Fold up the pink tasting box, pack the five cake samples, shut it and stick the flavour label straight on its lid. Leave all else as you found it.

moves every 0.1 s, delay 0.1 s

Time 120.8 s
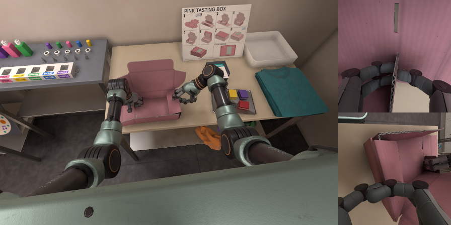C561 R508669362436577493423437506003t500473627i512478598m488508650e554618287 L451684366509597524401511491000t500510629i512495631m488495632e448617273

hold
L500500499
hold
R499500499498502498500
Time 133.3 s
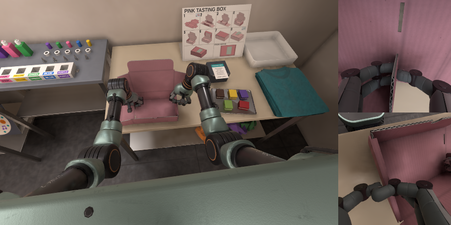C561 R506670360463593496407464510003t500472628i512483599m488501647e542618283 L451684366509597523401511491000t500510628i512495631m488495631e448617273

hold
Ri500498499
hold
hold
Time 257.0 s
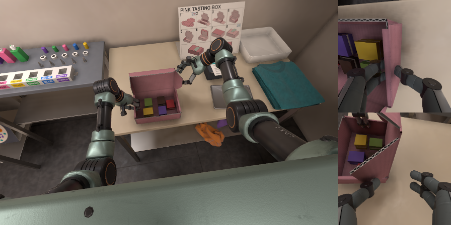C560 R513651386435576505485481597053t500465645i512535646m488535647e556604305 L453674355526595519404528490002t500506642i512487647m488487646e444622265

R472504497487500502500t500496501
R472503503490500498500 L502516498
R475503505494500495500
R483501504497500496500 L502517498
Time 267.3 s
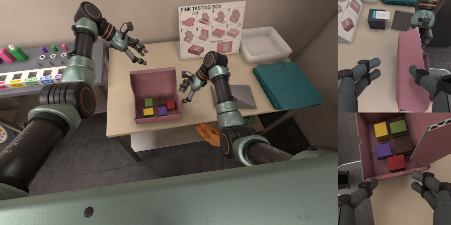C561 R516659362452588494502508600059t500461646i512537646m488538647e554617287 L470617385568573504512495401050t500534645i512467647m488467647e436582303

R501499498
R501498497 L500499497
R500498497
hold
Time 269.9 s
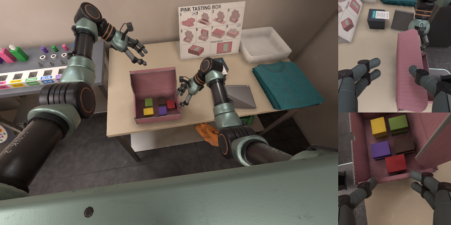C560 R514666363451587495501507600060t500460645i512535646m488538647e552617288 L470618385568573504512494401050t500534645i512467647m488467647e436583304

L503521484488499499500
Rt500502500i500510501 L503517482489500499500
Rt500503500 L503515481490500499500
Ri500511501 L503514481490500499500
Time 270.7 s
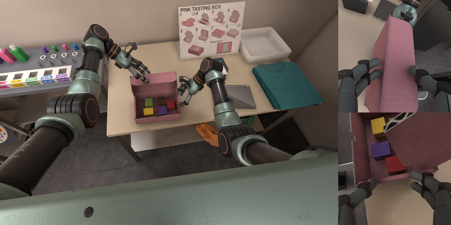C560 R514666364451587494501507600060t500460645i512536646m488538647e552617289 L473632370570570484513466407051t500534645i512467647m488466647e437590300

L503515480508500501500m500502500
Ri500514502 L504515479513501502500t500499500i500501500m500501500
L504516480516501502500t500494499i500504499m500504499
Ri500514502 L504518482517500502500t500493498i500505499m500505499
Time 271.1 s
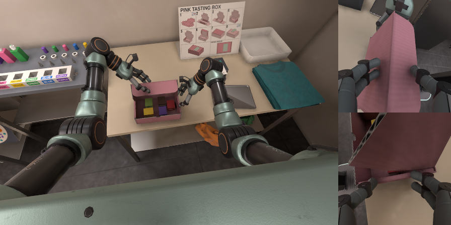C560 R514666364451587494501507600059t500461646i512536646m488538647e552617289 L474638361569572490513474404054t500537646i512467647m488465647e439606289

L503520483517500502500
Rt500503500i500515501 L502520485517500502500t500494499i500503500m500504500
L502521488516500502500i500502500m500504500
L501522492515500502500t500496500
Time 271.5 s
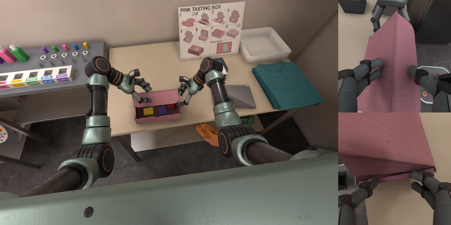C560 R514666364451587494501507600059t500461646i512537646m488538647e552617290 L475645354567574508513499401047t500533645i512471646m488468646e443618273

Rt500502500i500515501 L501521497512500502500t500497500i500499500m500502500
L500516500508500502500t500498500m500501500
L500510503
Rt500501501 Lt500498500i500498501m500500501
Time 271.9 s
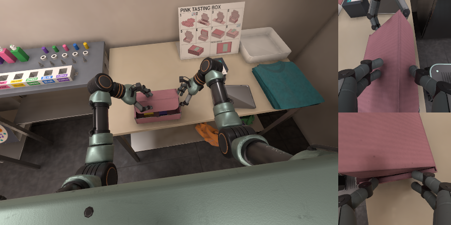C560 R514666364451587494501507600059t500462645i512538646m488538647e552617290 L475652351565573522513517402048t500534646i512472646m488468646e446624262

Rt500500501
L500502504
Lt500498500
Ri500515502 L500504503502500500500
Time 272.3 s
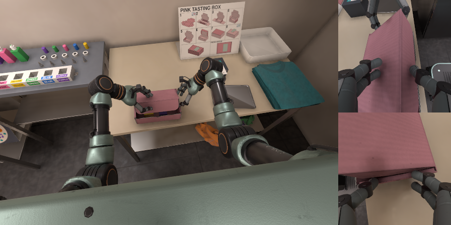C560 R514666364451587494501507600059t500462646i512538646m488538647e552617290 L475653351565573522513518402050t500536646i512470647m488467647e446624261

L501509502504500501500
Rt500500501 L501513501507500501500
L501514499509500501500
Rt500499500i500516501 L501514497510500501500
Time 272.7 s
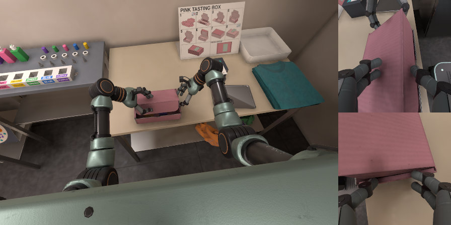C560 R514666364451587494501507600059t500462646i512537647m488538647e552617290 L475655351564572526513523403051t500537646i512470647m488467647e447625258

L501514497511500502500
L501512498509500501500t500496499
Ri500517501 Lt500495499i500501499m500503499
hold
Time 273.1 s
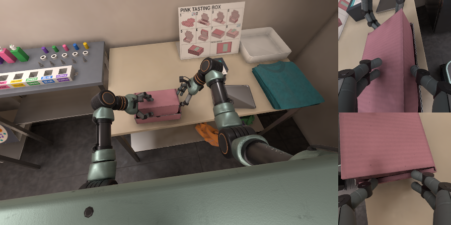C560 R514666364451587495501507600059t500461645i512537647m488538647e552617289 L476660348563569535512537408052t500537646i512470647m488466647e448627250

Lt500494499i500502499m500505499
Lt500493499i500502500m500506499
Ri500518501 Lt500492499i500502500m500507499
R501509498 L500501502497500500500t500496500i500501500m500504500
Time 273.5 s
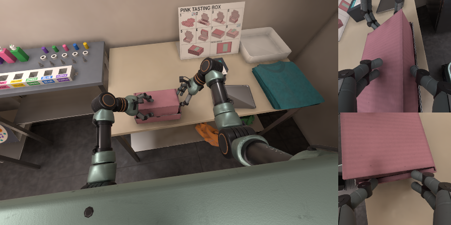C560 R514666364451587495501507600059t500461645i512537647m488538647e552617289 L476660348563568536512537408051t500536645i512471646m488465647e448627249

R501497498 L500501501491500499500t500501500i500499500m500501500
R502485499t500499501 L500501500485500499500t500503500i500497500m500499500
R506474500498501499500i500507500 L499500498483501498500t500504500i500496500m500497500
R509476499t500501500i500490499 L499499496487501498500t500504500i500495500m500495500
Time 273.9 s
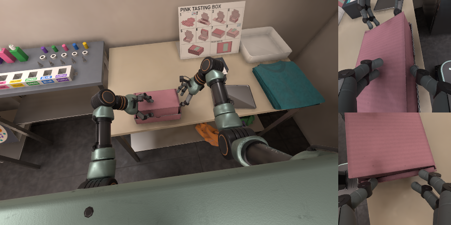C561 R514664362452588494501508600068t500461646i512553648m488538647e552618287 L476660347564572528512527404051t500536646i512471646m488465647e447626251

R506486497i500485499 L499499495493500499500t500507500i500489500m500493500
Rt500500499i500486499 L500500496497500500500t500507500i500486500m500490500
Lt500506500m500491500
Li500493500
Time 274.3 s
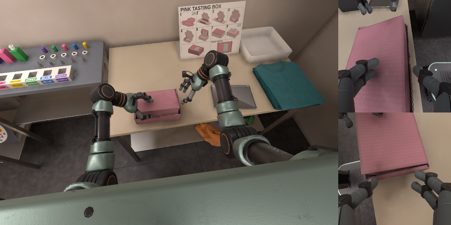C561 R517658362453588493502509600061t500461646i512541647m488538647e553617288 L475660345565573519512515402067t500543646i512462646m488457647e446625255

Lm500499500
Ri500499500 L500499500m500503500
R500500499 L500499501m500504500
hold
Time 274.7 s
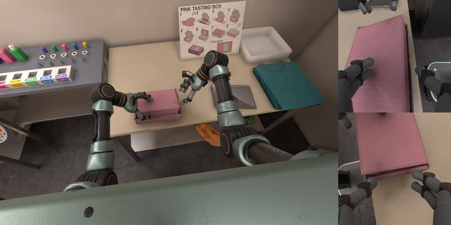C561 R517658362453588493502509600061t500461645i512539647m488538647e554617287 L476660345565573518512514402075t500546646i512455646m488452647e446625255

L500500500
hold
hold
hold
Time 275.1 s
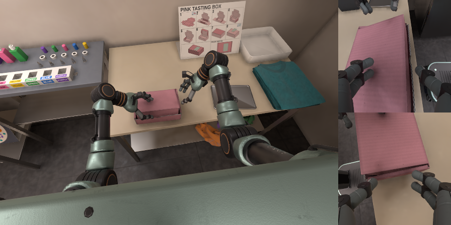C561 R517658362453588493502509600061t500461645i512538647m488538647e554617287 L476660346565573518512514402074t500546646i512455646m488455647e446625256

R500499499 L501501498499500500500
L501503497498500500500
L500505496498500500500
L500507495497500500500
L500507495497500499500m500503500
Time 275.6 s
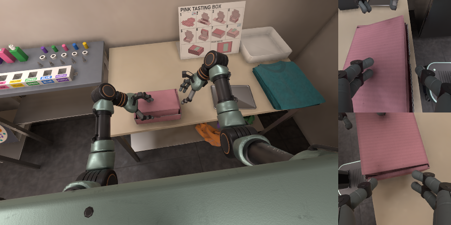C561 R517658362453588493502509600061t500461645i512538647m488538647e554617288 L476661345565574518512513402075t500546646i512455646m488453646e446625256

L500507496497500499500
L500507496497500500500m500505500
L500507496497500500500m500506500
L500506496497500500500
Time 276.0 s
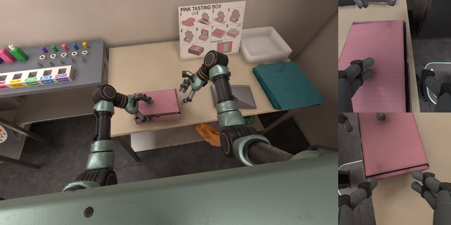C561 R517658362453588493502509600061t500461645i512538647m488538647e554617288 L476664344566574515512509401075t500546646i512455646m488452646e446625256

L500506497m500506500
L500506498
L500507498498500500500m500505501
L500509497
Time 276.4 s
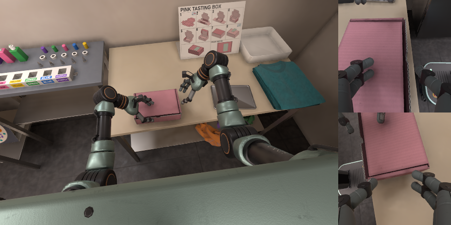C561 R517658362453588493502509600061t500461645i512538647m488538647e554617288 L476666344566574514512508401074t500546646i512455646m488455646e445625256

L500499499499500500500
hold
hold
Lm500501501
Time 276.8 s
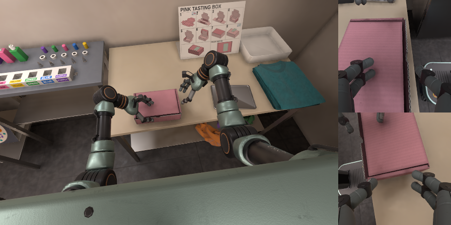C561 R517658362453588493502509600061t500461645i512538647m488538647e554617288 L476665344566574514512508401073t500546646i512455646m488458647e445625256

hold
Lm500499500
R508499503504500500500t500507500i500493500m500493500 L500496498
R528498513515498500500t500512500i500488500m500488500 L499486499498500500500
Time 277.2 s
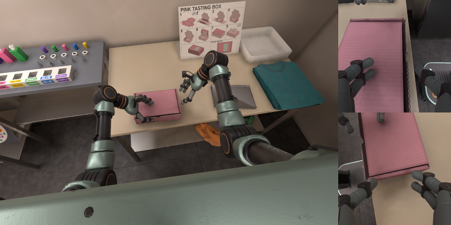C561 R517658363453588494502508600060t500461645i512538647m488538647e554617288 L476665344566574514512508401073t500546646i512455646m488457647e445625256

R546496520524497499500t500512500i500488500m500488500 L495476500m500499500
R554495522527497499500t500505500i500496500m500496500 L486475503499500500500m500498500
R556496523528497500500t500510498i500492498m500492498 L474478505498500500500
R553497524528497500500t500504500i500495500m500496500 L464483508497500501500
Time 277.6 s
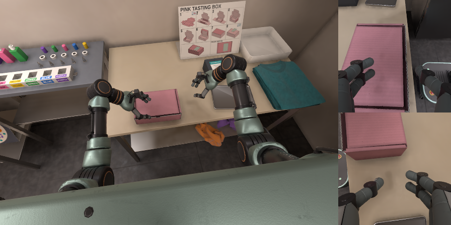C561 R535657371453586520498476597039t500472645i512528647m488527647e567620282 L471657344566574512512506401074t500546646i512455646m488456647e443625258

R553497525529497499500t500510497i500491498m500491498 L458485510497500501500
R552497525529498499500t500499501i500500501m500500501 L457487510497500501500
R552498524528498500500t500505499i500496499m500496499 L457487509497500501500
R551498523527497500500t500497502i500502501m500502501 L458486509497500501500
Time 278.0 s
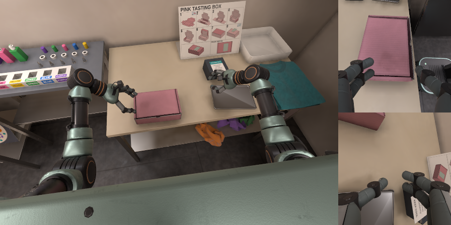C561 R558656383452572551494439579026t500478644i512522646m488521646e587618274 L455651349565576509512501401074t500546646i512455646m488455647e430621265

R550501523526498499500 L463487508
R538509521520499499500 L480493504499500500500
R525518518514499499500
R510525514508499500500t500499500
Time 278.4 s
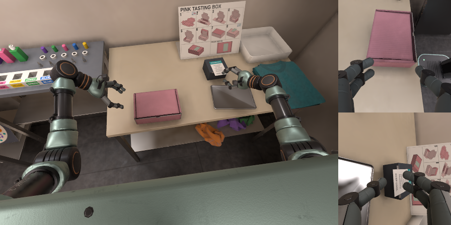C561 R577658393451552570491417556029t500477645i512523647m488522647e595614273 L443647352564576507512498401074t500546646i512455646m488455647e419616270

R501525509503500500500
R497515504
hold
hold
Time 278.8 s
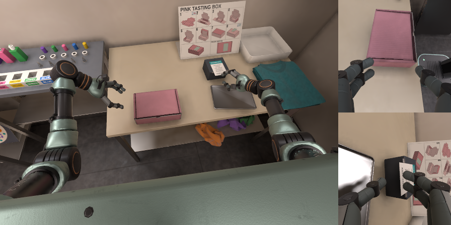C561 R578666396450549572491415552030t500476645i512523647m488523647e590613280 L443648351564576507512498401074t500546646i512455646m488455647e419616270

hold
hold
hold
L499499499
L499499498
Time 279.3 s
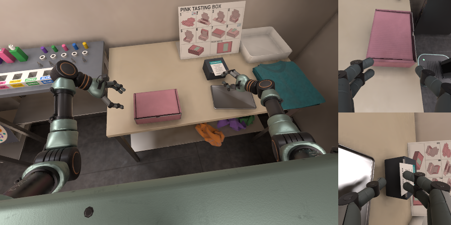C561 R578666397451549572491415552030t500476645i512523647m488523647e590613280 L443648351564576507512498401074t500546646i512455646m488455647e419616270

hold
hold
R500499499
hold
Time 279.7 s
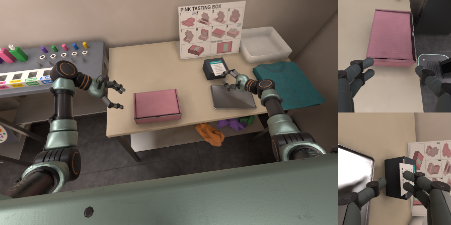C561 R578666397451549572491415552030t500476645i512523647m488523647e590613280 L443647351564576507512498401074t500546646i512455646m488455647e419616270

R498500506
R496501515
R495500520
R495500518
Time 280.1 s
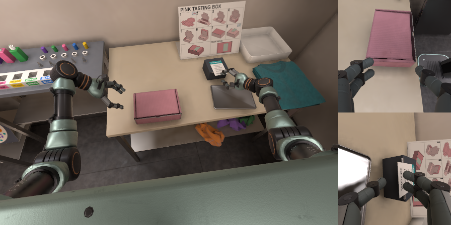C561 R577667401450549572491415552030t500476645i512523647m488523647e588611285 L443647351564577507512498401074t500546646i512455646m488455647e419616270

R496500516
R497499513
R497498507
hold
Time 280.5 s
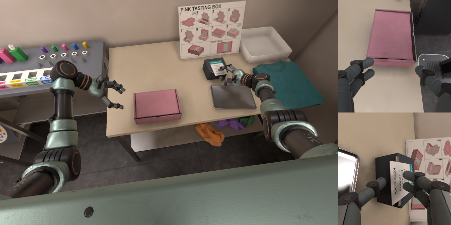C561 R575667408450549572491415552030t500476645i512523647m488523647e584605295 L443647351564576507512498401074t500546646i512455646m488455647e419616269

R500498499
hold
hold
hold
